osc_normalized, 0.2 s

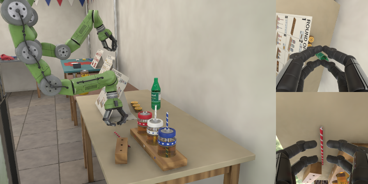R 491 -186 50, 4 -31 -95, 99 13 0, 18, tips 18 -17 131, 18 17 130, -18 17 130, -18 -17 130. L 602 308 416, 51 13 -85, 83 21 52, 0, tips 18 7 146, 18 -6 146, -18 -9 146, -18 4 146. Base. Camera 223 -1343 543, 31 92 -25, 95 -32 -1

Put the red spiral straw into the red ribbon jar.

[-0.003, -0.017, -0.091, 0.000, 0.000, 0.000, 0.72, 0.000, 0.000, 0.000, 0.000, 0.000, 0.000, 0.000, 0.000, 0.000, 0.000, 0.000, 0.000, 0.000, 0.000, 0.000, 0.000, 0.000, 0.000, 1.00, 0.000, 0.000, 0.000, 0.000, 0.000, 0.000, 0.000, 0.000, 0.000, 0.000, 0.000, 0.000, 0.000, 0.000, 0.000]
